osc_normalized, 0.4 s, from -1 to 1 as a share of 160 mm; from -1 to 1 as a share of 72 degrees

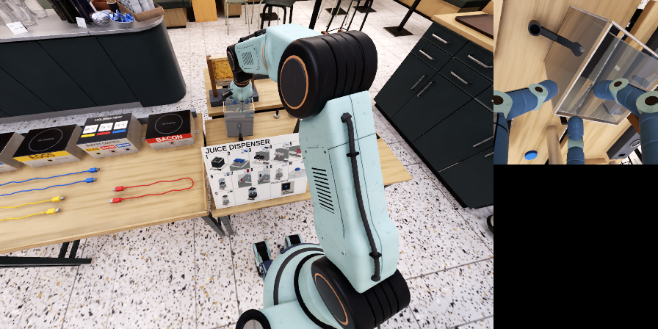R 647 107 237, 31 -2 -95, 95 -9 31, 42, tips 0 -29 147, 25 15 146, -25 14 147. Base. Camera 41 198 739, 50 -10 -86, -19 -98 0

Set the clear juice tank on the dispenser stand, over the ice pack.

[0.030, 0.058, -0.018, -0.002, 0.007, 0.000, 0.41, 0.000, 0.000, 0.000, 0.000, 0.000, 0.000, 0.000, 0.000, 0.000, 0.000, 0.000, 0.000]
